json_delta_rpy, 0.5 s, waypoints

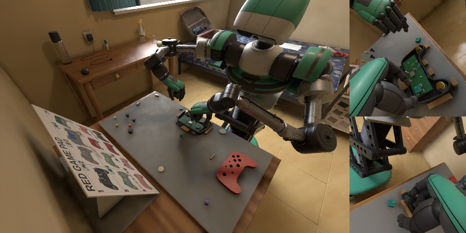R 422 -239 91, 0 0 -100, -51 86 0, 14, tips 15 25 124, 16 64 124, 6 43 73, -10 41 65, -21 40 59. L 473 -50 80, 0 0 -100, 0 100 0, 13, tips 15 -28 125, 15 -68 126, 6 -44 68, -10 -41 60, -22 -40 55. Base. Camera 913 213 564, -54 -52 -67, -68 73 -2

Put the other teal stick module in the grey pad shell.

{"right": {"position": {"x": -18.4, "y": 12.4, "z": -29.3}, "rotation": {"roll": -0.3, "pitch": 0.2, "yaw": 16.5}, "grip": 0.15, "thumb": {"thumb_x": -0.1, "thumb_y": 1.1, "thumb_z": 1.3}, "index": {"index_x": -0.5, "index_y": 4.0, "index_z": 0.6}, "middle": {"middle_x": -0.5, "middle_y": 0.0, "middle_z": 1.6}, "ring": {"ring_x": 0.0, "ring_y": -0.5, "ring_z": 1.4}, "little": {"little_x": 0.0, "little_y": -1.0, "little_z": 1.5}}, "left": {"position": {"x": 30.3, "y": 120.7, "z": 36.3}, "rotation": {"roll": 0.2, "pitch": -0.3, "yaw": 9.4}, "thumb": {"thumb_x": 0.1, "thumb_y": 0.3, "thumb_z": 0.0}, "index": {"index_x": 0.3, "index_y": 0.9, "index_z": -0.1}, "middle": {"middle_x": 0.1, "middle_y": -0.6, "middle_z": 5.2}, "ring": {"ring_x": 0.0, "ring_y": 1.1, "ring_z": 5.3}, "little": {"little_x": 0.1, "little_y": 0.8, "little_z": 4.1}}}
